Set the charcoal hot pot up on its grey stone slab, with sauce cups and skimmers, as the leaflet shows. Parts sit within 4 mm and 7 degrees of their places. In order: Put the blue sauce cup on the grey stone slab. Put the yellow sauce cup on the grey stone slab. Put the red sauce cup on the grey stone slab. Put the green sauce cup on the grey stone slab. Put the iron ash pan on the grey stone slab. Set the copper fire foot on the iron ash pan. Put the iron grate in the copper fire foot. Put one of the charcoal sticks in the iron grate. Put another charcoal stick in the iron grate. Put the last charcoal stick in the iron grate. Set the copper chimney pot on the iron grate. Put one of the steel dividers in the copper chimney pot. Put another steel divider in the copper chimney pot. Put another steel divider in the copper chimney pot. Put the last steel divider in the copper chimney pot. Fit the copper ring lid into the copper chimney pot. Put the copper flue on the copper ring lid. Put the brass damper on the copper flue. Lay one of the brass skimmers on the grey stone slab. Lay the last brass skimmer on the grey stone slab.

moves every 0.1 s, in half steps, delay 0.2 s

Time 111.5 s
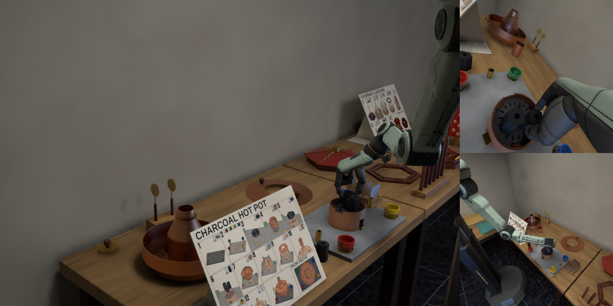C520 R607690672501600500402501522017t520529649i521577650m508554576r486552567e631616586

Rt500511498
hold
hold
Rt501506499i501495499
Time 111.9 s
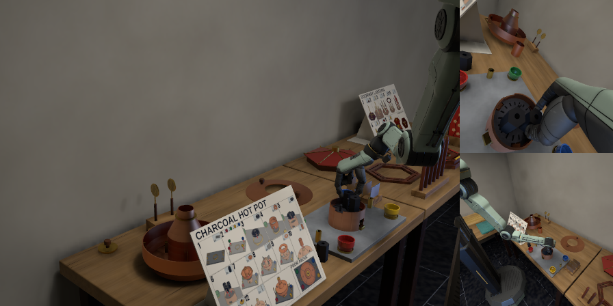C520 R607690672501600500402501522017t520529649i521577650m508554576r486552567e631616586

Rt501500500i500499500
R498498499t500499500i500501500
Rt500499500
R500500500t500499500i500501500
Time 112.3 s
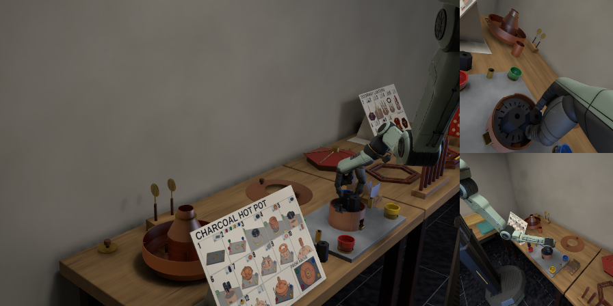C520 R607690672501600500402501522019t520528649i520578651m508554576r486552567e631616586

Rt500499500
Rt500495500i499505500m500500501r500500501
R500496500t500493500i499511499m500501504r500498505
R500474500t500492500i499512499m500500506r500499506
R497450493500496500500t500495500m500498509r500499506
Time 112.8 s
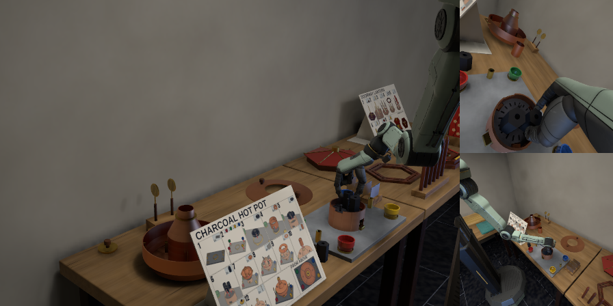C520 R607690672501600500402501522026t520523649i520584650m508554577r486551568e631616586

R485440470500488500500t500499500m500498509r500499506
R470446439499480502500t500501500r500499505
R457474413497474500500t500502500m500500504r500498505
R447502396497472500500
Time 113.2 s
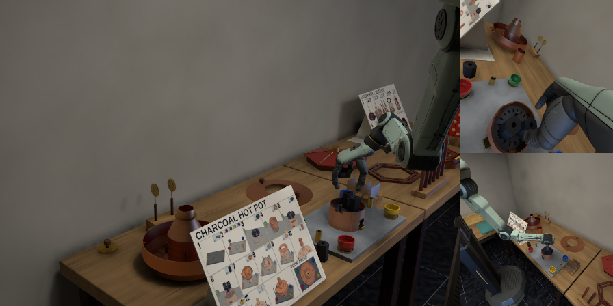C520 R604678665500600501401500513033t520519649i519592650m508552588r487550577e630620580

R444520389497472500500
R445526387499472502500
R445526387499472502500
R446526390497472500500
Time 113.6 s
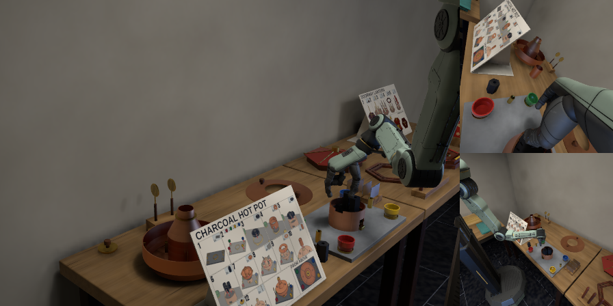C520 R592680642500600501400500493032t520521649i519592650m508552589r487548579e626626563

R448526394497474500500
R452528399499474502500
R458530414499478502500
R467534432497482500500
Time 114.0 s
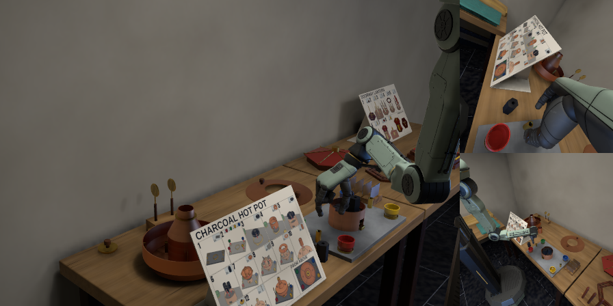C520 R580686619501600501404501473032t520521649i519592650m508552589r487548579e625629548

R478536455499486502500
R489536475499488502500
R494522491
R498508499
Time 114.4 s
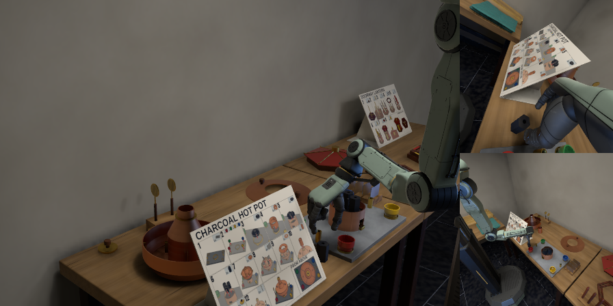C520 R575694608501600500408501461032t520521649i519592650m508552589r487548579e625630542

hold
hold
R502520501500496500500t500502500i500499500
R502542501500494500500t500505500i500496500
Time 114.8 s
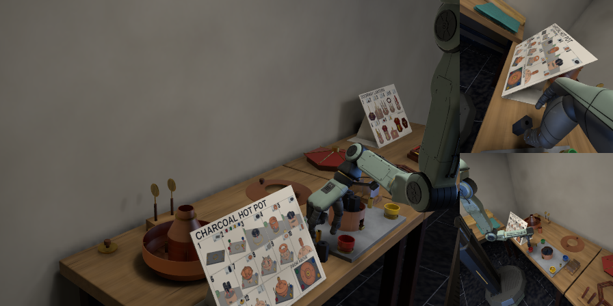C520 R575695608500600500408500461032t520521649i519592650m508552589r487548579e625630542

R500548503500492500500
R499542502500494500500t500504500i500496500
R500530500t500504500i500496500
R501518498502498501500t499504500i500496500
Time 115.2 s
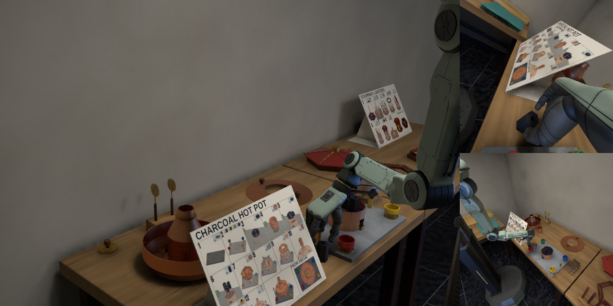C520 R575704608500600500410500456026t520525649i519589650m508552589r487548579e624629546

R501508498t499504500i500496500
R500502500500500500500t499504500i500496500
Rt500505500i500496500
Rt500505500i500496500
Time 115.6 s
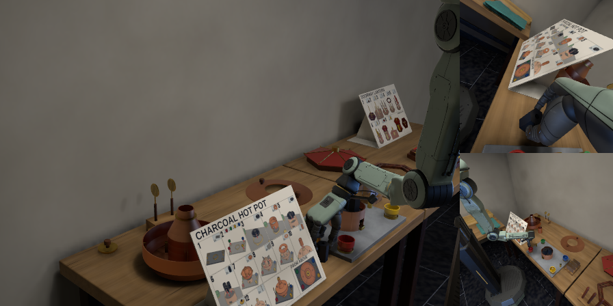C520 R575707608500600500410500456019t519529649i520584650m508552589r487548579e624629546

Rt500505500i500496500
Rt500502499i500499500
Rt501505498i501495499m500500498r500500499
Rt501509497i501491498m500500496r500500496
R500498500500502500500t501510498i501490498
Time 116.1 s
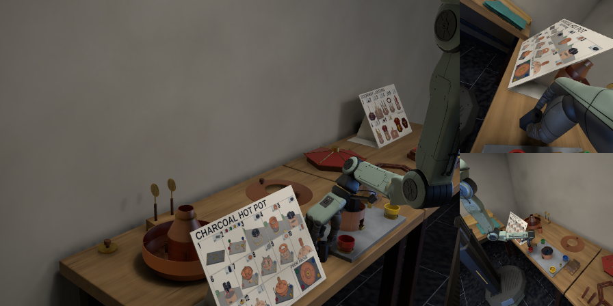C520 R575707608500600500410500456016t519532649i520583650m508552589r487548579e624629546

R500482500500506500500m500500496r500500496
R500462503500514500500m500500496r500500497
R505450511500526500500m500500496r500500497
R510446520500538500500m500500496r500501497
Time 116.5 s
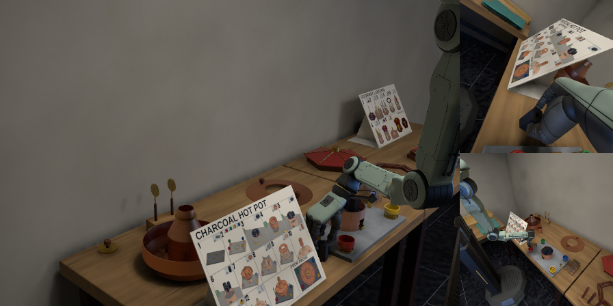C520 R575704608500600500409500459014t519533648i520582650m508552585r487548575e625630544

R514446535500546500500m500500496r500501497
R521450547500550500500
R525458557500550500500m500500497r500501497
R526466563500552500500
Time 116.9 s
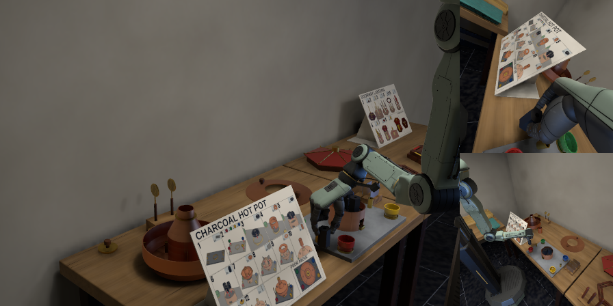C520 R578691615500600500400500493014t519533649i520582650m508552579r487549571e627630539

R528470564500552500500m500501498r500501498
R529470565501552498500
R529470565501552498500m500502499r500502499
R527470566501552498500
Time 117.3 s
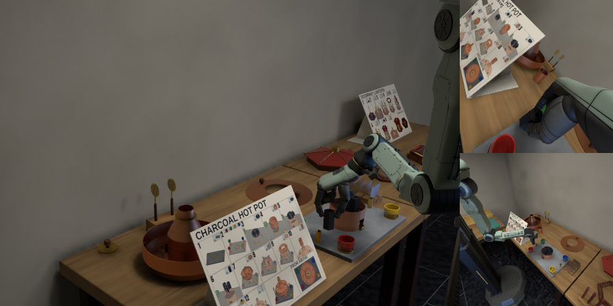C520 R584684628499600499404500528015t519533649i520582650m508553577r486550569e627630540

R528472567501552498500
R528472567503552500500
R529472565503552500500
R528472564501550498500
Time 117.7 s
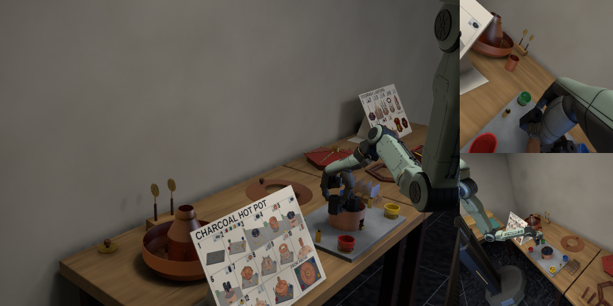C520 R591677644499600499426500567015t519533649i520582650m508554576r486552568e627630543

R526474563501548498500
R523480558501546498500
R520492548501540498500
R516506539501532498500
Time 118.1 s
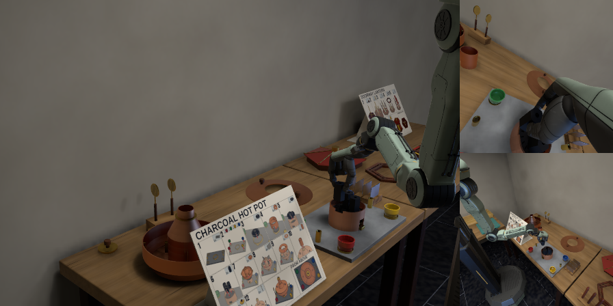C520 R597672656499600499451500587015t519533649i520582650m508554576r486552568e626629549

R509522521501518498500
R503530507501506498500
R498522499
hold
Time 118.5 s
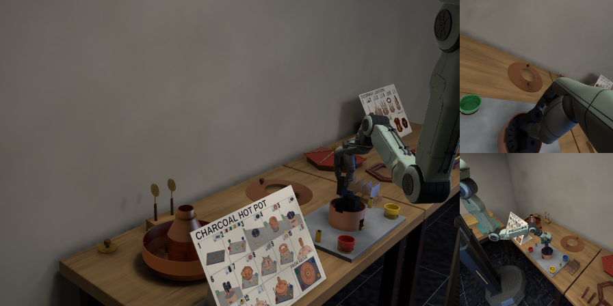C520 R600675663499600499470500595015t519533649i520582650m508554576r486552568e625629551

hold
R500500500
R500502500
R501508498
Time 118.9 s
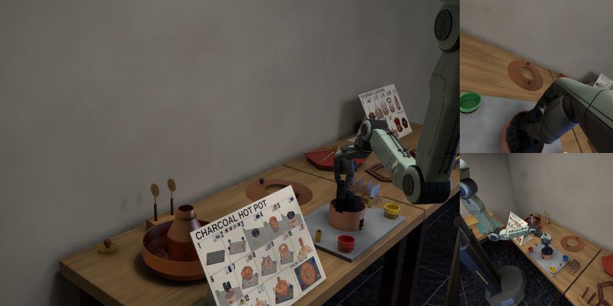C520 R600676663500600500470500595015t519533649i520582650m508554576r486552568e625629551

R502516494502502501500
R503520495
R503520500
R502518501
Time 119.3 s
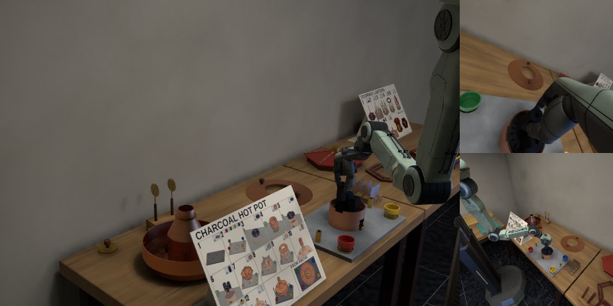C520 R600679662499600500471499596015t519533649i520582650m508554576r486552568e626629549

R502516501
R500516500
R500516500
R500516500
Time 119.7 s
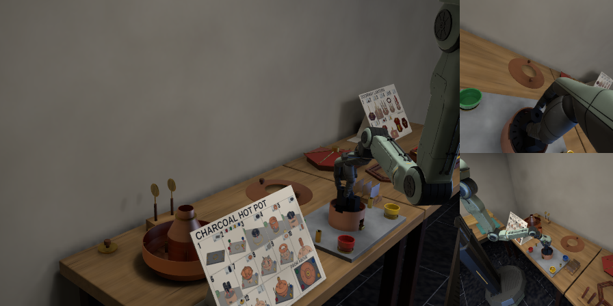C520 R601684662499600500471499596015t519533649i520582650m508554576r486552568e626629549

R502518501
R500520500
R500518500
R501514498
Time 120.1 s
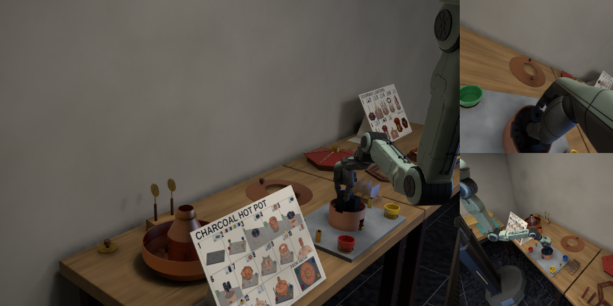C520 R601688663499600501471499596015t519533649i520582650m508554576r486552568e626629549

R500510500
hold
hold
Rt500507498i501493498
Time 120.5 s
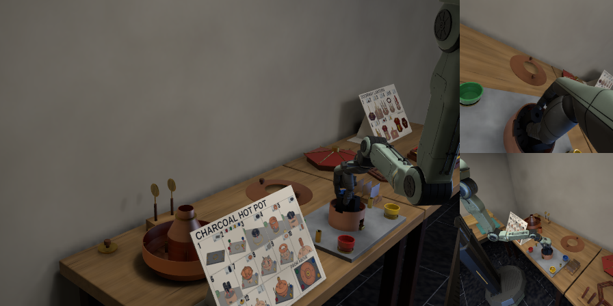C520 R601690663499600501471499596015t519533649i520582650m508554576r486552568e626629549

R500502500t500502500i500497500
Rt500499500i500501500
R500500500
Rt500499500i500501500
R500500500i500501500
Rt500497500i499503500
R500498500t500492500i499507500m500499504r500498503
R500490500i500505500m500498508r500497507
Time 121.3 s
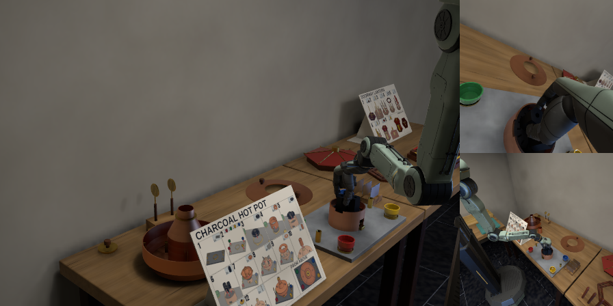C520 R601690663499600501471499596019t519531649i520584650m508554576r486552568e626629549

R500480500i500502500m500498509r500497508
R500468500m500499508r500498508
R500460500m500500506
R500464500m500500503r500500503
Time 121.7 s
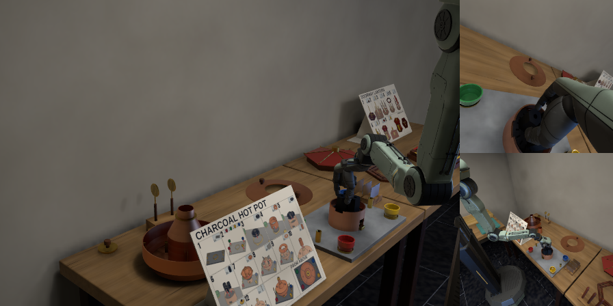C520 R601686662499600501471499596027t519524649i519589650m508552585r487549576e626629549

R500474500m500500502r500500502
R500488500
hold
hold
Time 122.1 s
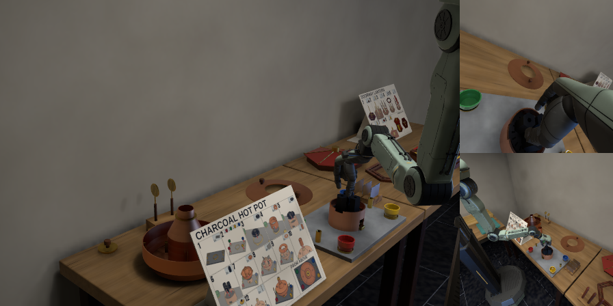C520 R601680662499600501471499596028t519523649i519589650m508552589r487548580e626629549

Rt500499500i500502500m499501501
R500498500t500492502i501511502m499499512
Rt500479502i502522502m498514539
Rt501471500i506529500m498548556
Rt501476498i509524497m500565547
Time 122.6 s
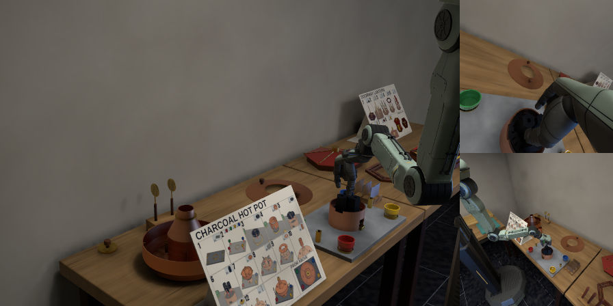C520 R601680662499600501471499596042t519515651i520600652m507552604r487548580e626629549

Rt501483497i508515497m501553522
Ri506507498m502528502
Rm502515499
Ri501502499
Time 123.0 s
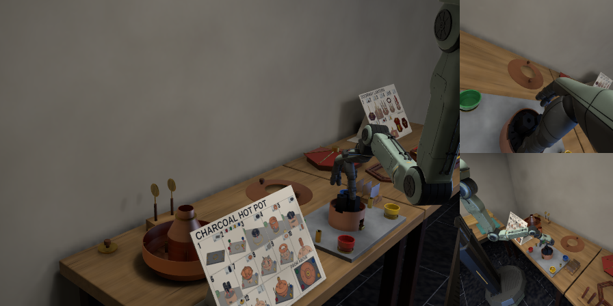C520 R601680662499600501471499596112t520489648i530623650m507616650r487548580e626629549

R498500499t500501500i500499500m500497500
R480498490498496499500t500504501i500496500m500489500
R455492480497492498500t500507501i500495499m500488500
R432488468497488498500t500510501i500494499m500495501
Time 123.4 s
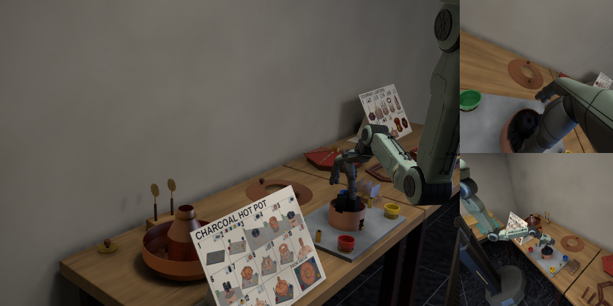C520 R599680662499600500469500595110t520489648i530618651m508618650r487548580e626629549

R413486460496484499500t499511500m500496500
R401484453494482498500t499504500i501500499m500497500
R396482450494482498500t500503500i501498500
R391482449494482498500t500502500i500499500
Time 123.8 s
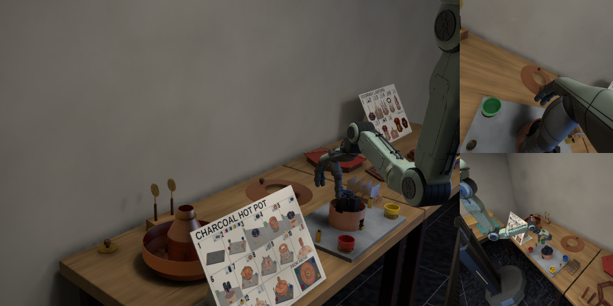C520 R581677653502600497459503591092t519501649i530612650m508611650r487548580e623629548

R390482448494480498500t500507501i500497500m500498500r500501498
R390480448494480498500t500501500i500499500m500499500r500501500
R390480448494482498500t500501500i500501500r500500501
R388482450494480498500t500503500i500499500m500498500r500500499
